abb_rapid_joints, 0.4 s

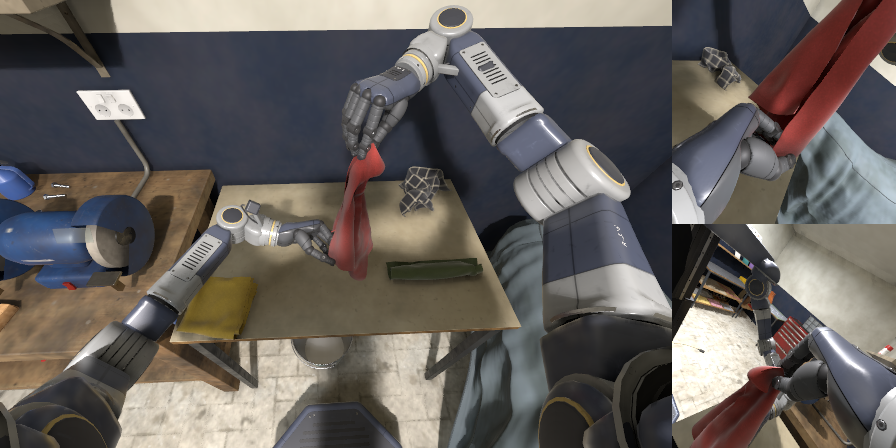R joints 19 91 -64 40 144 -115 -80, 485 -69 1243, -34 40 -85, -53 67 52, 0, tips 15 37 125, 20 51 126, 5 51 126, -12 47 122, -28 49 109. L joints 35 43 -68 68 115 -73 -9, 440 -18 995, -68 -66 -31, -70 72 0, 5, tips 15 -35 124, 21 -53 126, 4 -58 125, -13 -57 121, -28 -52 109. Torso joints 647. Base. Head -3 50. Camera 112 -4 1504, 64 -3 -77, -5 -100 0
T_ROB_R: MoveAbsJ [19.0,91.2,-63.8,40.0,144.0,-115.2,-79.8], vmax, fine, tool0;
T_ROB_R: g_MoveTo 0.0;
T_ROB_R: Set_thumb [15.3,36.8,125.2];
T_ROB_R: Set_index [20.4,51.2,125.9];
T_ROB_R: Set_middle [4.6,50.5,125.8];
T_ROB_R: Set_ring [-12.3,47.3,122.0];
T_ROB_R: Set_little [-28.1,49.1,109.4];
T_ROB_L: MoveAbsJ [34.8,43.1,-68.0,67.7,115.1,-72.9,-9.4], vmax, fine, tool0;
T_ROB_L: g_MoveTo 4.8;
T_ROB_L: Set_thumb [15.0,-35.3,124.3];
T_ROB_L: Set_index [20.9,-52.6,125.9];
T_ROB_L: Set_middle [4.4,-57.5,125.0];
T_ROB_L: Set_ring [-12.7,-56.9,121.3];
T_ROB_L: Set_little [-27.8,-52.0,109.2];
Set_torso [647.0];
Set_base [0.0,0.0,0.0];
Set_head [-3.1,49.9];

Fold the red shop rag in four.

T_ROB_R: Set_thumb [17.3,61.7,115.3];
T_ROB_R: Set_index [19.5,36.5,119.9];
T_ROB_R: Set_middle [4.9,43.7,122.2];
T_ROB_R: Set_ring [-12.3,47.6,121.6];
T_ROB_R: Set_little [-27.1,49.9,109.4];
T_ROB_L: g_MoveTo 0.0;
T_ROB_L: Set_thumb [15.0,-43.0,124.3];
T_ROB_L: Set_index [20.9,-47.0,124.8];
T_ROB_L: Set_middle [4.4,-51.1,125.1];
T_ROB_L: Set_ring [-12.7,-49.0,121.4];
T_ROB_L: Set_little [-27.7,-49.0,109.1];
Set_base [-0.1,0.2,0.0];
